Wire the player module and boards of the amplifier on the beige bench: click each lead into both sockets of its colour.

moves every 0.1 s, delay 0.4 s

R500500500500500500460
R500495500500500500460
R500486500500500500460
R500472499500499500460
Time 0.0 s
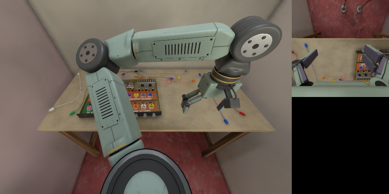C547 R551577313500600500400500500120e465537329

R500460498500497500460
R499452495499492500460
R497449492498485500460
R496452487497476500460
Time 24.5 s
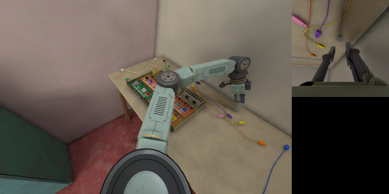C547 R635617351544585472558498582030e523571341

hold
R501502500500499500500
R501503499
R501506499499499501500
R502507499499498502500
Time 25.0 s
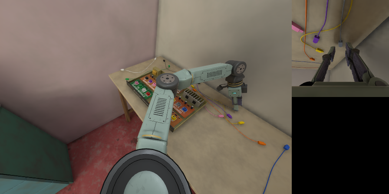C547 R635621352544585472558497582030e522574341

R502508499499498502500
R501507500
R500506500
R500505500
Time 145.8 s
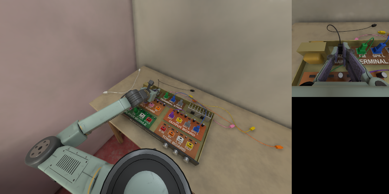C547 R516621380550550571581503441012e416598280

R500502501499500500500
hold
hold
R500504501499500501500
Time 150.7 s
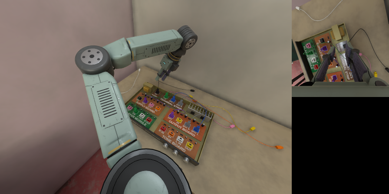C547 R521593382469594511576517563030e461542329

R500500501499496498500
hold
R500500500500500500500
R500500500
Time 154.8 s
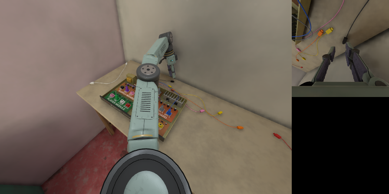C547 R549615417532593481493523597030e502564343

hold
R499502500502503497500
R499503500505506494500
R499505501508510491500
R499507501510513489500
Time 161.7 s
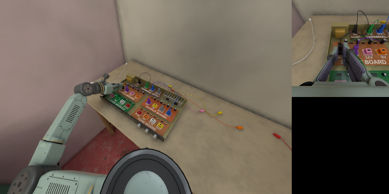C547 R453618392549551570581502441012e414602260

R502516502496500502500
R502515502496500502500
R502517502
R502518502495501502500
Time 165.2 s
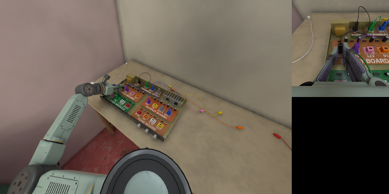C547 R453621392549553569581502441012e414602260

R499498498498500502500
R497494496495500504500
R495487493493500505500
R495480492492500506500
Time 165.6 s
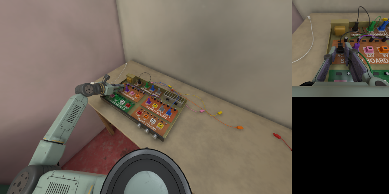C547 R453621392549553569581502441028e414602260

R497471493493500505500
R501465495496502505500
R509462495500506507500
R519462494504511510500
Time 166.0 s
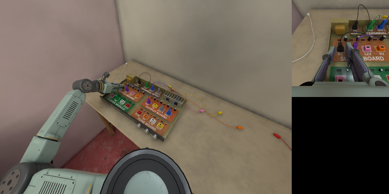C547 R452617389545561565581503441030e412596261

R531471491507517514500
R540480488510523518500
R547490485512528521500
R552496484513532523500
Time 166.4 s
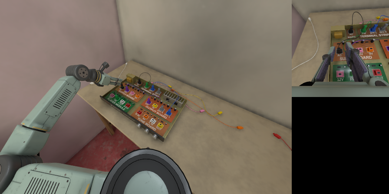C547 R454602387542567560577508437030e410582263

R555500483513533523500
R554501483514533523500
R555500483514535522500
R553499483514534521500
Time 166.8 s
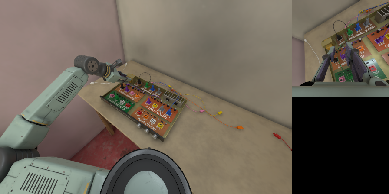C547 R471594381544571556545537418030e410576267

R555499483514535520500
R554500483514535519500
R555500483514536519500
R555500483514536518500
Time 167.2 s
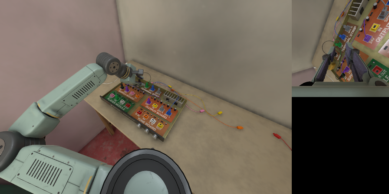C547 R495594374545575548486559421030e412572275

R554499483514536517500
R555499483515537516500
R555500483515538516500
R553500483514537515500
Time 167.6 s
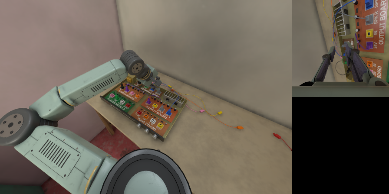C547 R518594367546579541435561455030e416566289

R555500483515538514500
R554500483515538513500
R554500483515539512500
R554502483515538511500
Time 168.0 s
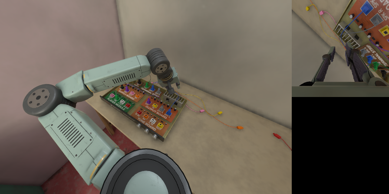C547 R541594360546582533412546510030e427560306

R550511484514536510500
R544522486512532508500
R535532489509525506500
R524538492507518504500
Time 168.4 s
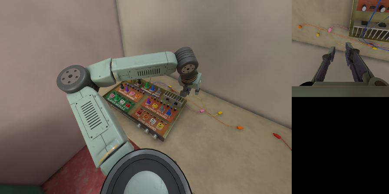C547 R564594353546585525426521564030e444554322

R513540496504511502500
R505538499
R501529500
R499520500500500499500
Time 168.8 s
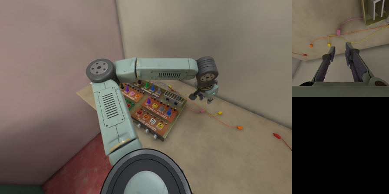C547 R581605347545587519459502591030e462554333

R499511499
R499504500
hold
hold
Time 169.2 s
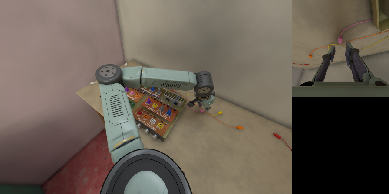C547 R584619346546587518465499594030e465561336

hold
hold
R500499500
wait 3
R500502500
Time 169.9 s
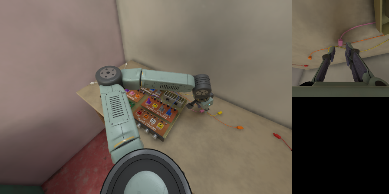C547 R583621346546587518465499594030e465563336

R500504500
R500506500
R499508500500500499500
R499509500
R499509500
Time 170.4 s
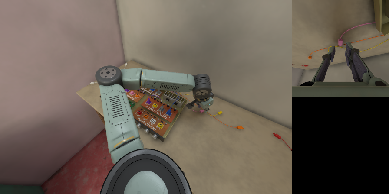C547 R583621346546587518465499594030e465563336

R500507500
R500505500
R500503500
hold
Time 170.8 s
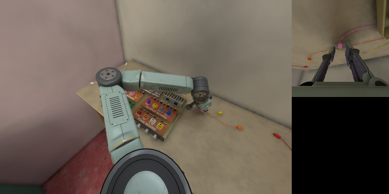C547 R583624346547586518465499594030e464565336

hold
R500501500500501500470
hold
hold
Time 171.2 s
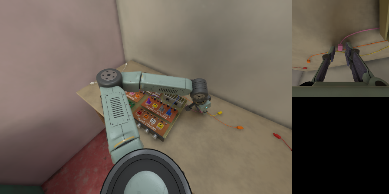C547 R583626346547586518465499594030e464566336

hold
hold
hold
hold
hold
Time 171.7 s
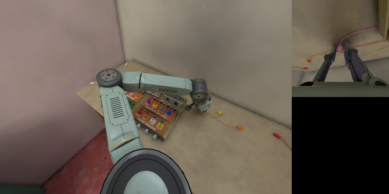C547 R583626347547586518466499594020e464566336

hold
hold
hold
hold
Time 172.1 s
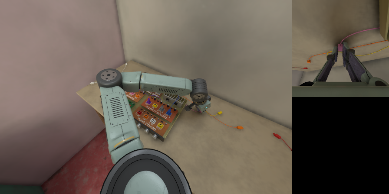C547 R583626346547586518466499594012e464566336

R500492500
R500481500499499500500e498493499
R498467502499498501500e499484498
R496457504499496502500e501476497
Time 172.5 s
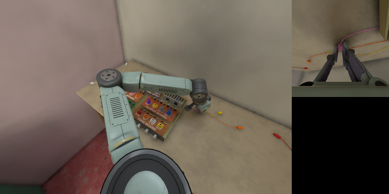C547 R583626346547586518466499594012e464566336

R491450510498490504500e503467496
R485450517497483506500e506463494
R478456527494474509500
R472466533492468511500
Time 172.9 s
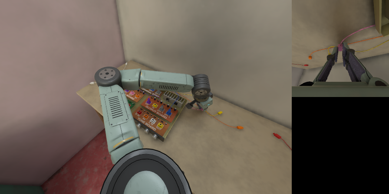C547 R583618347547587518465500594012e464562336

R468480538489464511500e513478498
R465491541487462510500e513497504
R463499544486461509500e512503506
R461501545485460507500
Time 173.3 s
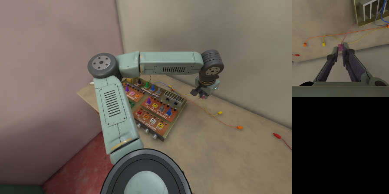C547 R577598354534591523443501582012e466547333

R461500544484461504500
R460500545484460502500
R459501545484460499500
R458501544484460497500e507506504
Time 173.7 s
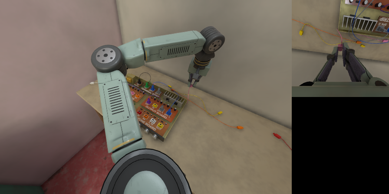C547 R562592371509598516409502541012e471543334

R457500543485461494500
R457499544487461493500
R456501541488461491500
R453502538490461489500
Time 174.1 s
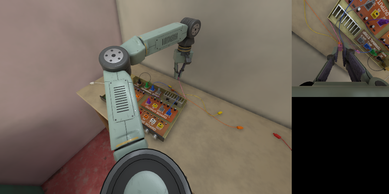C547 R545592389503600494401502483012e474545336

R449501532492461486500
R446501524494461485500
R447502508495463486500
R449502494497465486500
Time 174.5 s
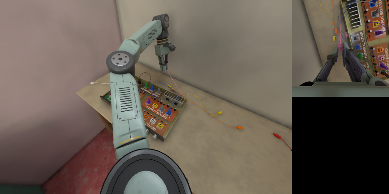C547 R527592407522595480427502432012e478550338

R456501482499468486500
R463500472501470486500
R470500466502471487500
R472501461503470487500
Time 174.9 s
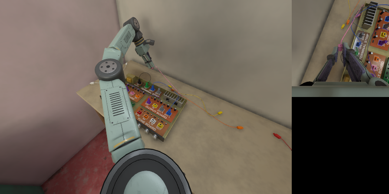C547 R506593416550586490475503403012e463556334

R472502456505468487500
R473503453507467487500
R475505454508468488500
R479512460508472490500
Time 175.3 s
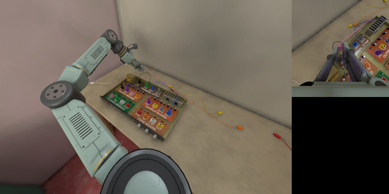C547 R489594406564575518522505403012e429563309

R484521469507479493500
R491528479504487495500
R497532489502493497500
R499530496
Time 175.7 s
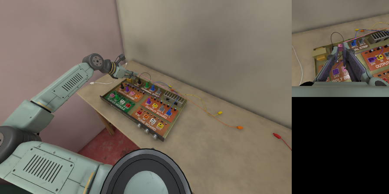C547 R478595388559560554565504424012e411567271

R500524499
R500514500
R500506500
hold
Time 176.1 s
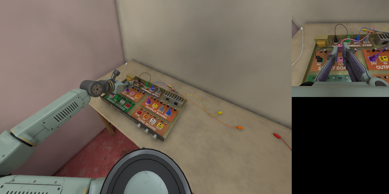C547 R473605379549551571581503441012e409568252

hold
R500500500
R500503500500499500500e500503499
R499507499e499504498
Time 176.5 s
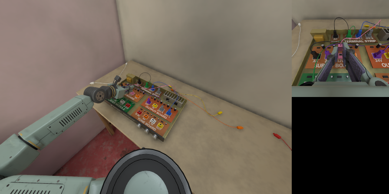C547 R473612378549551571581503441012e409571252

R499509498500499499500
R499509499
R500510500
R500507500
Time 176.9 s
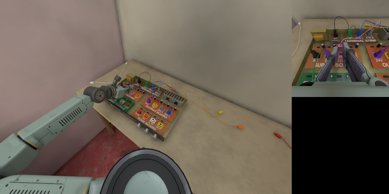C547 R473611378548551571581503442012e409569252

R500506500
R500505501
R500505501
R501507501499500501500
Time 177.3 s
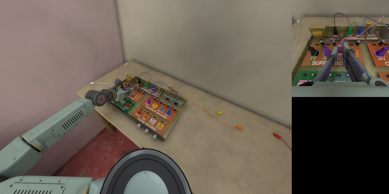C547 R473617378548551571582502443012e409573251

R501509501
R501512501497500501500
R501514501
R501515502496500502500
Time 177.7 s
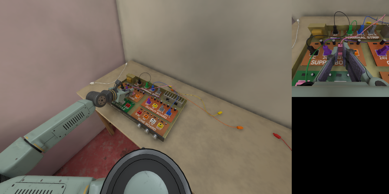C547 R473618378549550572582503443012e409574252

R501516501
R501515501496500502500
R501516502
R502518502495500502500
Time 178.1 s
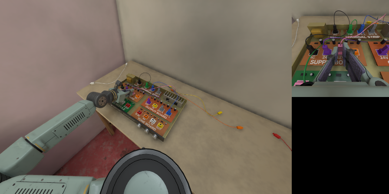C547 R473620379548550572582503443012e409575252

R502518502
hold
R501513502
R500506501498501501500
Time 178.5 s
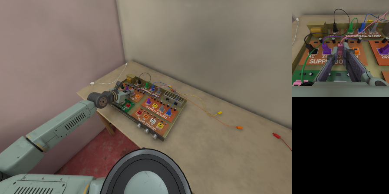C547 R473621379548551572582503443013e409574253

R500503500499501501500
hold
hold
R501504501499500501500
R500506501
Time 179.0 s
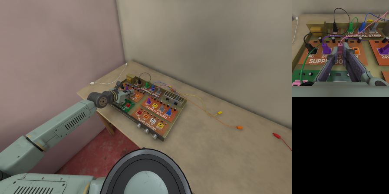C547 R473621378548551571582503443012e409574253

R500509501498500502500
R500511501497500502500
R500513501
R501515502496500502500
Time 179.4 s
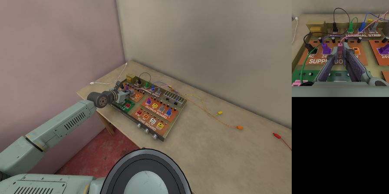C547 R473621378548551571582503443012e409574253

R501517502
R501518502496500503500
hold
R500517502
